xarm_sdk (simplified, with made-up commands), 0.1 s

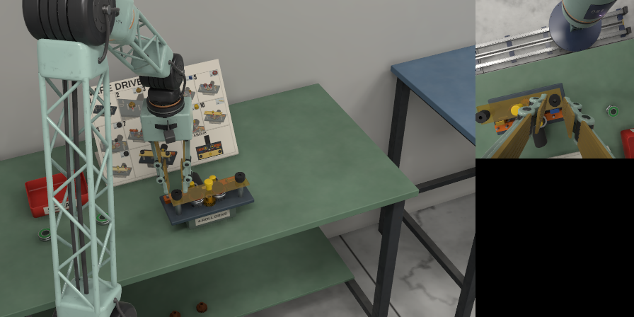R 451 -295 169, 0 0 -100, 35 94 0, 35. Base. Camera -893 1 1298, 75 -26 -61, -36 -93 -4
arm.set_servo_cartesian([450.8, -294.9, 169.1, -179.9, 0.2, 159.5])
arm.set_gripper_position(170)
base.move(0.0, 0.0, 0.0)

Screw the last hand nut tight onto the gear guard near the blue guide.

arm.set_servo_cartesian([450.8, -294.9, 216.1, -180.1, -0.3, 159.5])
arm.set_gripper_position(364)
base.move(0.1, 0.2, 0.0)
